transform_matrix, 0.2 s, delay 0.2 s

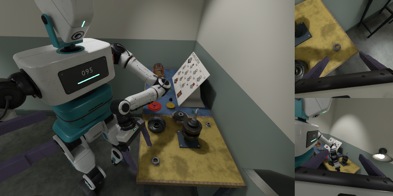R 329 -229 402, 22 97 -7, 97 -21 14, 128. L 418 8 60, 41 0 -91, 15 -99 6, 128. Base. Camera 632 -250 649, -47 64 -61, 80 60 1
right matrix: -0.121 0.969 0.217 0.329 0.098 -0.206 0.974 -0.229 0.988 0.139 -0.070 0.402; gripper: 0.128
left matrix: 0.898 0.152 0.413 0.418 0.165 -0.986 0.004 0.008 0.408 0.065 -0.911 0.060; gripper: 0.128
base: 0.000 0.000 0.000

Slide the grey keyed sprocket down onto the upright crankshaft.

left matrix: 0.795 0.229 0.562 0.448 0.196 -0.973 0.121 0.031 0.575 0.014 -0.818 0.058
